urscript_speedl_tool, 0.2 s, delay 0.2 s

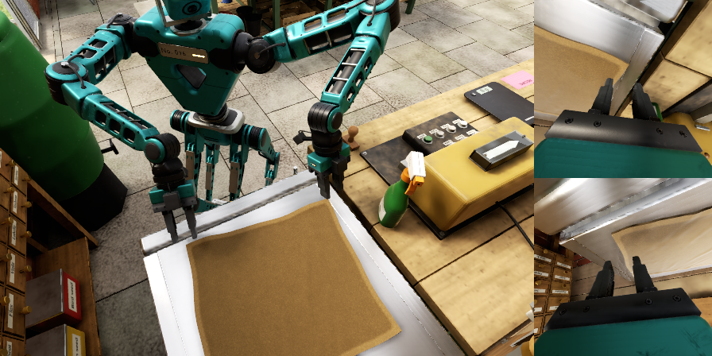R -213 635 333, 15 79 -60, 97 0 23, 35. L 152 638 461, 17 96 -23, 81 -1 59, 36. Camera 697, -2 79 62, 100 3 0

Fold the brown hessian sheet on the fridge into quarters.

speedl(in_tool([0.051, -0.009, 0.070, 0.00, 0.00, 0.00]), a=5) # right
rq_move(161) # right
speedl(in_tool([0.021, -0.002, 0.084, 0.03, -0.02, -0.05]), a=5) # left
rq_move(159) # left
